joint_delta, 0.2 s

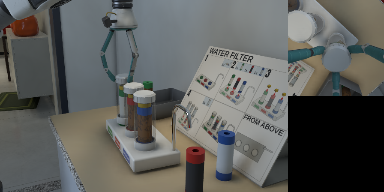R joints 131 52 -102 123 116 -92 -32, 491 -191 191, 0 0 -100, -20 98 0, 50, tips 0 -30 199, 27 16 199, -28 16 199. Torso joints 264. Base. Camera 235 -1075 409, 32 90 -29, 94 -34 -1

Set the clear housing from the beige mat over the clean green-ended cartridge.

R532491463498512521841485t500519495i470489491m527485491 B500500500
